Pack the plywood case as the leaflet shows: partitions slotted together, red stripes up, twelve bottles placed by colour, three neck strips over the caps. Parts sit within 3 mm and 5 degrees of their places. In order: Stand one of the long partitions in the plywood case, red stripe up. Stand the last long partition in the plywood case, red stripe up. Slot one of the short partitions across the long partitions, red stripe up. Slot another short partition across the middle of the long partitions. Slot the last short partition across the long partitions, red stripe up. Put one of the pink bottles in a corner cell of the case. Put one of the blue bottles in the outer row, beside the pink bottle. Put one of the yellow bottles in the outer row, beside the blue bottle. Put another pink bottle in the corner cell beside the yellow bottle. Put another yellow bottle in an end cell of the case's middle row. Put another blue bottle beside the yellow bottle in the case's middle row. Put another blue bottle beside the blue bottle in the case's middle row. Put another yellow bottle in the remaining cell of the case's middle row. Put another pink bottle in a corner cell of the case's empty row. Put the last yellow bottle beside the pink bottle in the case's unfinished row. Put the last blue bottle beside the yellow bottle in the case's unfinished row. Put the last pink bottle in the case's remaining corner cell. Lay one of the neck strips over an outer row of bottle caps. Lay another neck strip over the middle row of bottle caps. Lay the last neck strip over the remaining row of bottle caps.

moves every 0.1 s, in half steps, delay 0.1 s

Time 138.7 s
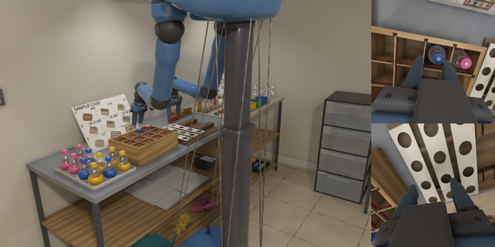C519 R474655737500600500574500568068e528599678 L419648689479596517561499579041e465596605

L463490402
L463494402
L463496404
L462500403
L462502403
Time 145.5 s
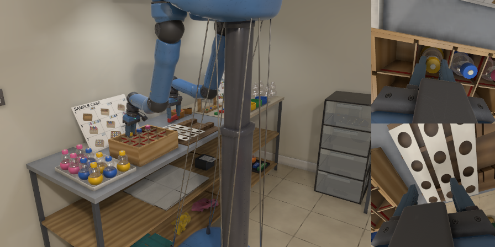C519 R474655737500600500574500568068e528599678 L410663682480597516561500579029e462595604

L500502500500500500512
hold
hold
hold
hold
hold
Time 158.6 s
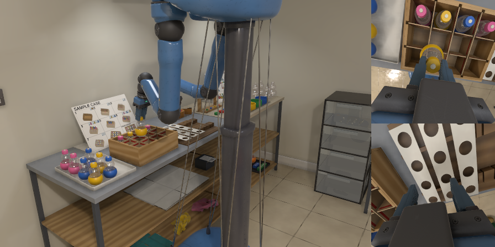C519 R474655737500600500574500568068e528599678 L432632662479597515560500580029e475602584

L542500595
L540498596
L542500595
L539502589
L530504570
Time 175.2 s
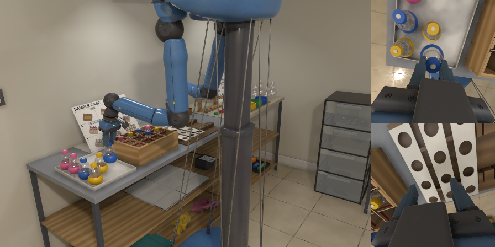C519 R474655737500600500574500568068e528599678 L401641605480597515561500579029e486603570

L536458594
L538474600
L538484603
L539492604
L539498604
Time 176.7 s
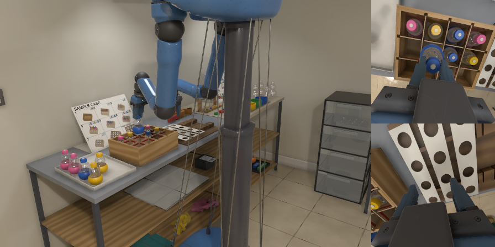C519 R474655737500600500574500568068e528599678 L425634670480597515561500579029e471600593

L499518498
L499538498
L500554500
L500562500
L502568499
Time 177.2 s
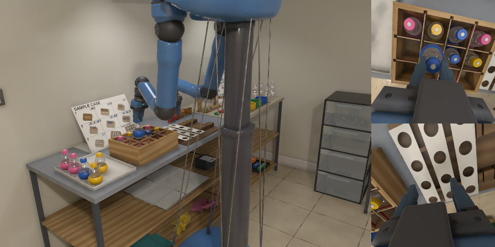C519 R474655737500600500574500568068e528599678 L425643670480597515561500579029e472601590

L502570499
L502568499
L500560500
L500542500
L500524500
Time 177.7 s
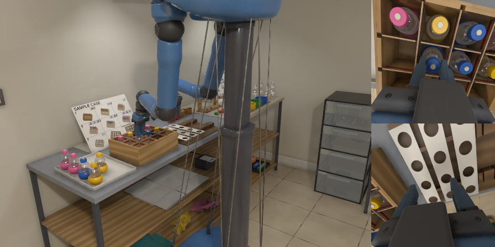C519 R474655737500600500574500568068e528599678 L425660670480597515561500579029e472601589

L500510500
hold
hold
L502502499499500498512
hold
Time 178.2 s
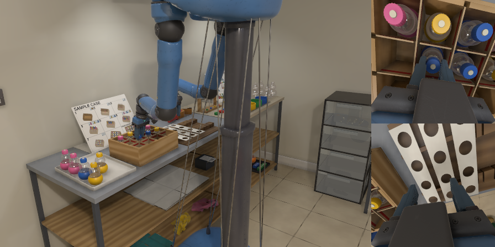C519 R474655737500600500574500568068e528599678 L425663670480597516561500579029e472601590

hold
hold
L500486500
L500466500
L494448492
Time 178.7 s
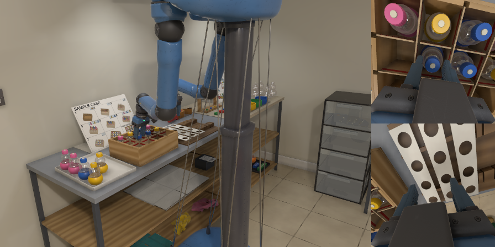C519 R474655737500600500574500568068e528599678 L425661670480597515561500579041e472601590

L484432477
L471438457500500500503
L454460435
L444480419
L442490416
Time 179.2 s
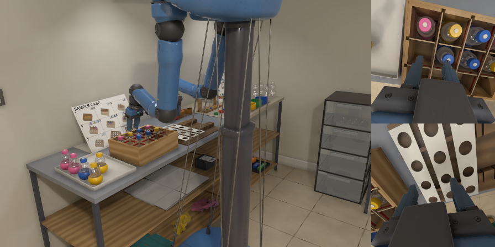C519 R474655737500600500574500568068e528599678 L416647656481597516561499579044e473602583

L442494416
L443496415
L442498416
L442500416
L442504416
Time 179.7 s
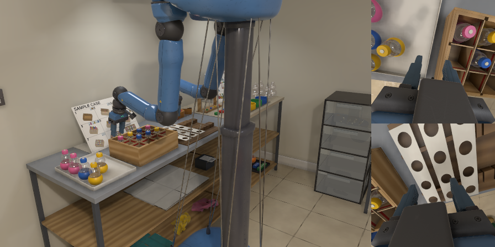C519 R474655737500600500574500568068e528599678 L399646633481597516561499579044e474603577

L442510416
L444520419
L448532424
L459542441
L476544466
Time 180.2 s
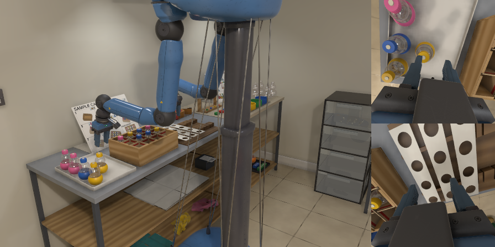C519 R474655737500600500574500568068e528599678 L386652613481597516561499579044e472603576

L489534486
L498514497
hold
hold
hold
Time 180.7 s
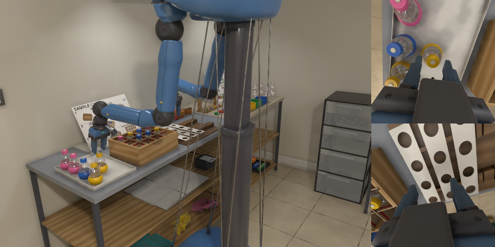C519 R474655737500600500574500568068e528599678 L384657610480597515561500579044e471603575

L500512500501500502500
L501526502
L501528502501500502500
L501522502
L502516499
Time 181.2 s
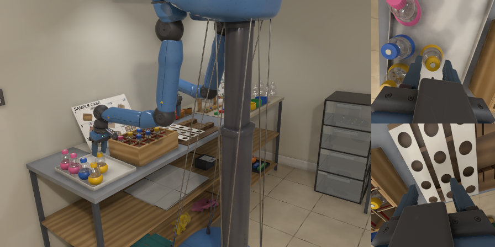C519 R474655737500600500574500568068e528599678 L384662610479596516561500579044e471603575

L502508499
L500504500
hold
hold
L500498500500500500483
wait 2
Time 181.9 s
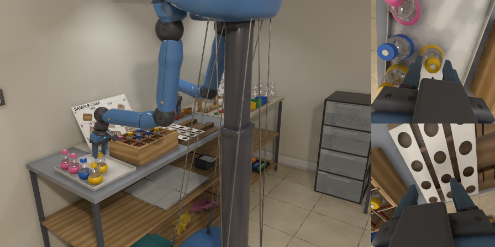C519 R474655737500600500574500568068e528599678 L384664610479596516561500579044e471603575

hold
hold
hold
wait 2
L500480500
L500458500
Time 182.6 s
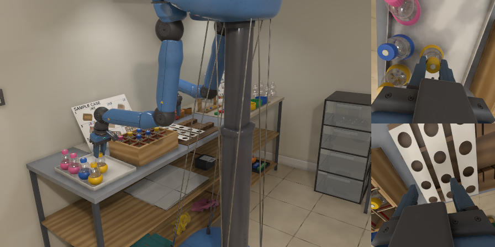C519 R474655737500600500574500568068e528599678 L384664610479596516561500579029e471603575

L504432502
L507414509
L516412523
L525418539
L537432557
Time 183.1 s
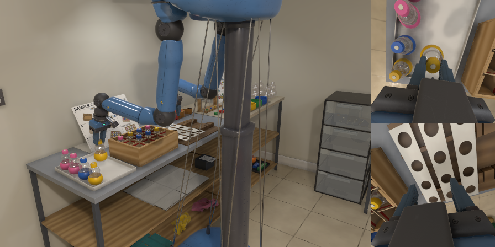C519 R474655737500600500574500568068e528599678 L385645613479596516561500579029e471603575

L547450570
L551468577500500500500
L553480580
L554490582
L556496583
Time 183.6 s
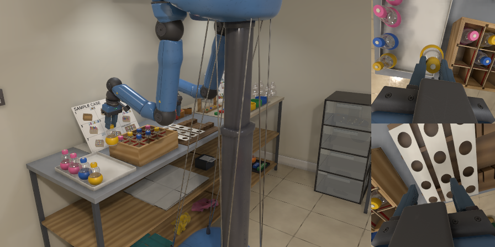C519 R474655737500600500574500568068e528599678 L398633632479596516561501579029e472603578

L556500581
L552504576
L540506560
L528506542
L515504522
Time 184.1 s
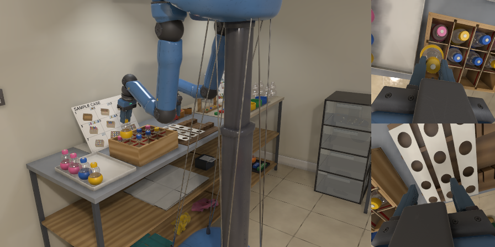C519 R474655737500600500574500568068e528599678 L413633654479596516561501579029e471602585

hold
hold
hold
L500516497
L500536497
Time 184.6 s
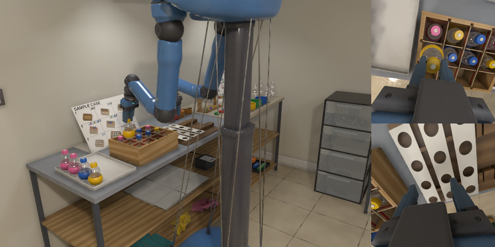C519 R474655737500600500574500568068e528599678 L414634655479596516561500579029e471602585

L499552498
L500564500
L500570500
L502570499
L502566499
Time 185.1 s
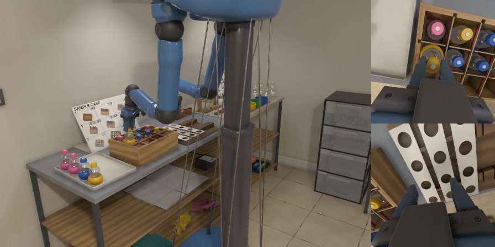C519 R474655737500600500574500568068e528599678 L414651655479597516561500579029e474603582

L502560499
L500542500
L500522500
L500508500
hold
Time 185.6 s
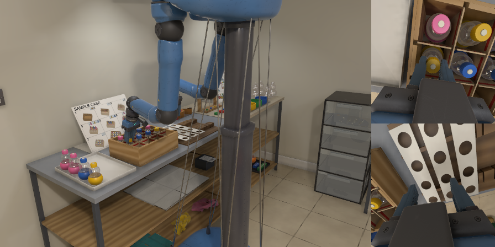C519 R474655737500600500574500568068e528599678 L414663655479596516561500579029e474603582

hold
L500500500501500502512
hold
hold
hold
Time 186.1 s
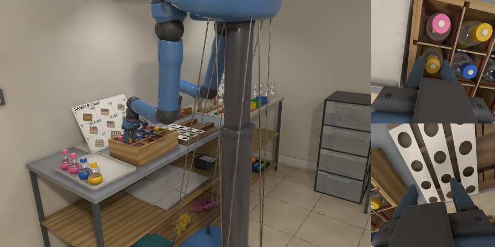C519 R474655737500600500574500568068e528599678 L414663655478596516561500579041e474603581

L500488500
L502466499
L491446492
L474432480
L453438466499500498503
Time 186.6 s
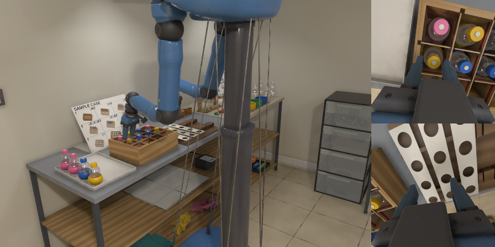C519 R474655737500600500574500568068e528599678 L412654654478596517561500579041e474603581

L430460451
L416480442
L412490437
L412494437
L413496439
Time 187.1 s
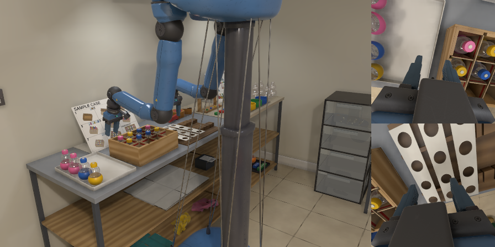C519 R474655737500600500574500568068e528599678 L389646637479596516561500579044e466602582

L415498437
L415500437
L415502437
L415506437
L417518440
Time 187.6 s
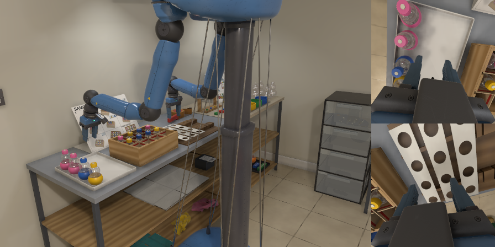C519 R474655737500600500574500568068e528599678 L365647620479596516561500579044e452598583

L420532444
L437540456
L465542474
L487534490
L498516497
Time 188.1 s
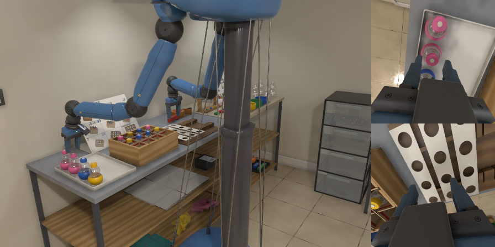C519 R474655737500600500574500568068e528599678 L351657610479596516561500579044e440593582

hold
hold
hold
L501512502
L501524504
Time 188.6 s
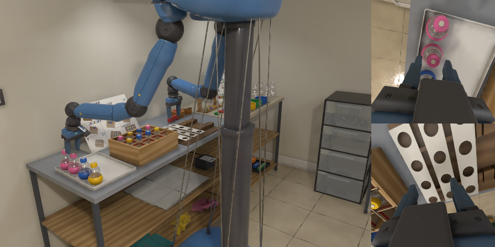C519 R474655737500600500574500568068e528599678 L351658609479596516561500579044e441593582

L502526503499500498500
L501522502
L501516502
L501510502
hold
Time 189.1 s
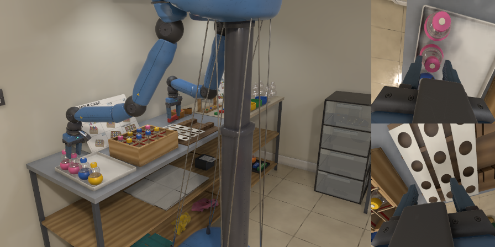C519 R474655737500600500574500568068e528599678 L351664610480597515561500579044e439593582

hold
L499498498500500500483
hold
hold
hold
hold
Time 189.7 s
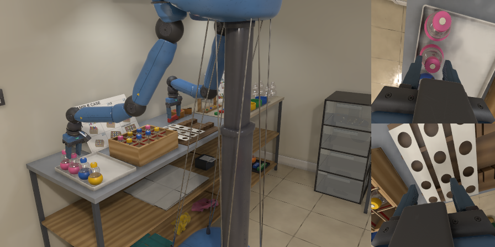C519 R474655737500600500574500568068e528599678 L351664610480597515561500579044e439593582

hold
hold
hold
L502478499
L503454500
L504430502
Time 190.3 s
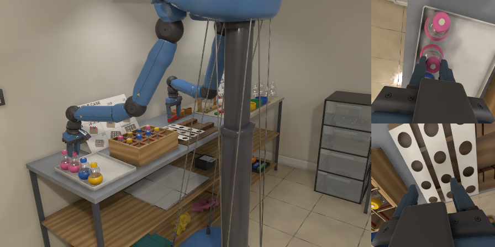C519 R474655737500600500574500568068e528599678 L351659610479597515561500579029e440593582

L509412505
L524406517
L539414530
L558430541
L570446549502504499500
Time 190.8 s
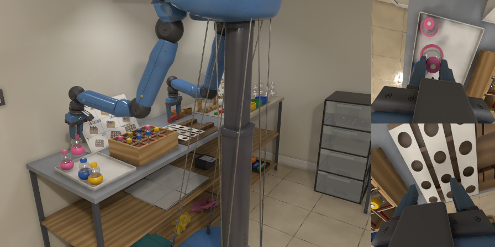C519 R474655737500600500574500568068e528599678 L358638615479597515561500579029e444595583

L579464555502508499500
L584476558499512498500
L586486560499512498500
L584494561502510499500
L587498561502510499500
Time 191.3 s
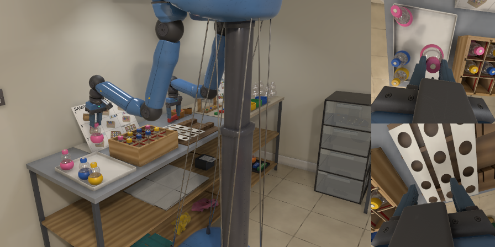C519 R474655737500600500574500568068e528599678 L382629632481597517568500573029e459600585

L586500560500508500500
L586500560500508500500
L586500560500508497500
L584500558500508497500
L586500560502508499500
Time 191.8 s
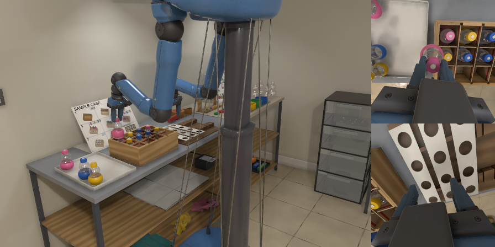C519 R474655737500600500574500568068e528599678 L406629649483597518573500568029e468602585

L586500560502508499500
L586500560500508500500
L586500560500508500500
L586500560502508499500
L583500560502508499500
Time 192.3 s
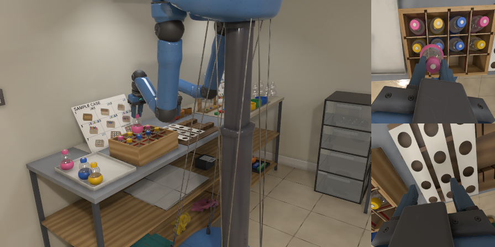C519 R474655737500600500574500568068e528599678 L430629666483597520578501562029e473602587

L583500560500508497500
L586500560500512497500
L586502560500514500500
L584506558500510500500
L579508555
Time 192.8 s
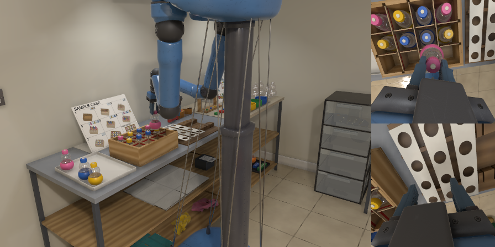C519 R474655737500600500574500568068e528599678 L451630681485597521583501555029e476601594

L559514543502502499500
L538518529
L518512514
hold
hold
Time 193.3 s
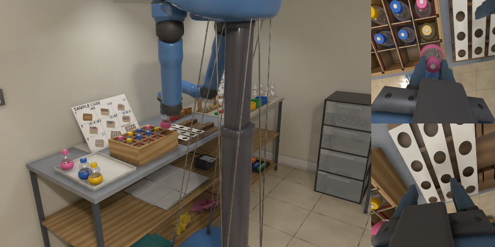C519 R474655737500600500574500568068e528599678 L463633689486597521584500554029e478599600

hold
L500518497
L500538497
L500552497
L499562498
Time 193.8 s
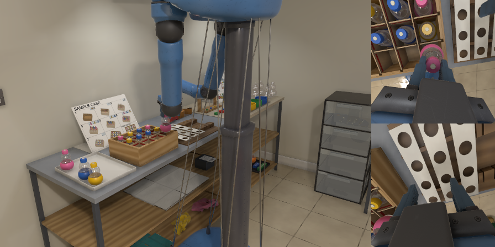C519 R474655737500600500574500568068e528599678 L463641689486597521584500554029e479600598

L499570498
L500570500
L500566500
L502560499
L502542499
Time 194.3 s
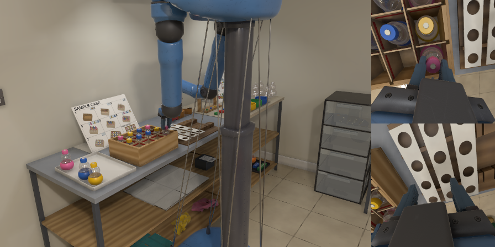C519 R474655737500600500574500568068e528599678 L463658689486597521584500554029e479600597

L500524500
L500510500
hold
hold
L500502500500500500512
hold
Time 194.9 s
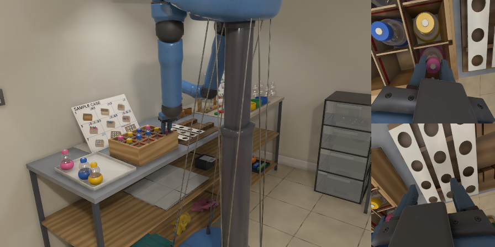C519 R474655737500600500574500568068e528599678 L463663689486597522584500554029e479600596

hold
hold
L500498500
hold
L502486499
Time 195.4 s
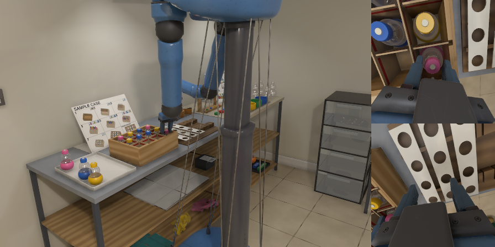C519 R474655737500600500574500568068e528599678 L463663689486597522584500554041e479600596

L502464499
L489450486
L472444461
L456452438500498500503
L442470421500494500500
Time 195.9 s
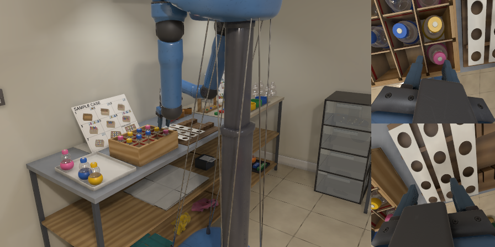C519 R474655737500600500574500568068e528599678 L459652683486597522584500554041e478601592

L435486411500490500500
L434494410498488501500
L435498411498490501500
L435500411498490501500
L435500411498490501500
